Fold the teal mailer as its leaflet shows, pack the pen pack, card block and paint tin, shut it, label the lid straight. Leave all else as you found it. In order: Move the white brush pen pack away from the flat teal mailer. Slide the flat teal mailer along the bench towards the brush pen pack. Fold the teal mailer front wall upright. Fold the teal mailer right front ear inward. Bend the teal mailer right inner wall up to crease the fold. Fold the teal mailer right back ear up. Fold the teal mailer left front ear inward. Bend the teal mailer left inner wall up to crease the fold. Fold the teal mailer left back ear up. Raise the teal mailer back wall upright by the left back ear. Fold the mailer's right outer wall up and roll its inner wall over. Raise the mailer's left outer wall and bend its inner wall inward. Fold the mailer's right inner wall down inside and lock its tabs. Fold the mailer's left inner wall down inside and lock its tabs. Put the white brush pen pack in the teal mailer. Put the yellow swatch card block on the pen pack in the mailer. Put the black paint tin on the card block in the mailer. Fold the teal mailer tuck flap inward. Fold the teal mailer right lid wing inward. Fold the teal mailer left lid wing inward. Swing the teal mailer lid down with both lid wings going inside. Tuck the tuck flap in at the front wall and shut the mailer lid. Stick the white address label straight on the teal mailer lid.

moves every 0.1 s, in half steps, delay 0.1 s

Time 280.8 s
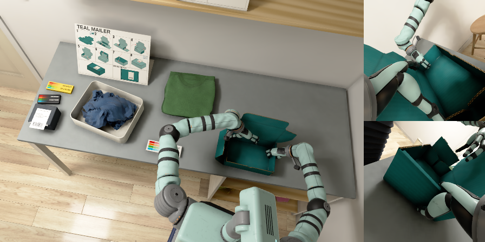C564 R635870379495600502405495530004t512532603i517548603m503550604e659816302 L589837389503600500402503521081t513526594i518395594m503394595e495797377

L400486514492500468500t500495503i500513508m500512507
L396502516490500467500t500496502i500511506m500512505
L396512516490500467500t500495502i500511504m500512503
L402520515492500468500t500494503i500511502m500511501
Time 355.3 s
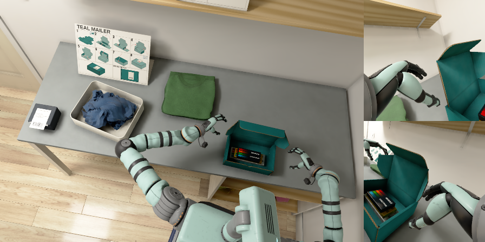C564 R648833366449582526495467594059t513500604i518572605m503572605e671827263 L562825403576565506462552423057t512498605i518428606m503427605e452796359

R537472550508488529500t500505500 L545482512479512491500t501492500i500510499m500506499
R520468565509488527500t500501500 L560486496485506497500t500497500i500501500m500502500
R499468575508490524500t500506500i500496500m500498500 L539490495493504500500t500499499
R479470577504492519500t500502500i501500500m501500500 Lt500502499i500497500
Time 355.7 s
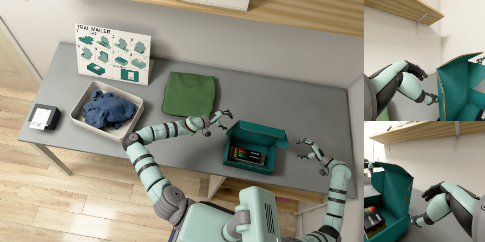C564 R656827377429566525494460591051t513506605i518570605m503570605e669826278 L572822406580559488457541420046t513492605i518434605m503431605e461792365

R450476555500496512500t500503500i500498500m500499500 L498496496t500499499i500498500
R431484529495498504500t499500500i500502500m500501500 L501496496t500498500
R433492511 L520496487
R444496502 L539498480
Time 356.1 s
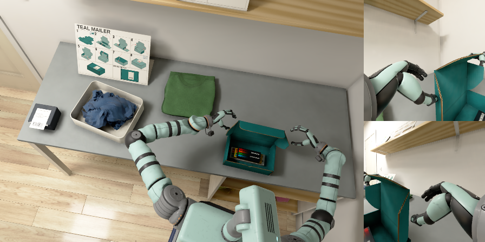C564 R646822390422558521494459591047t513509605i518568605m503569605e664823291 L573822406580559486456541420049t512492604i518431605m503431605e462791366

R456500495 L542500475
R460502488503500499500t501500500 L533502471t501499500e522510510
R470508476504500501500 L516508465504500498500t502499500e506524499
R484516463509500501500t502501500 L497516460508498495500e492542487
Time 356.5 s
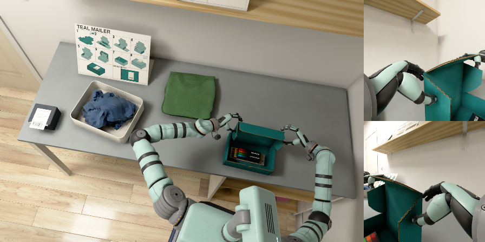C564 R636822390422559521494459591049t511508604i518570605m503570605e663827290 L581822402580559486456541420048t511491604i518430605m503431605e467793369

R488522459512500500500 L490522457509498494500e484558477
R490526460513500502500 L491526458513500492500e485568471
R492530461517500504500 L492530461515502491500e487576465
R492534464518500502500t502500500 L491534466515500491500t502500501
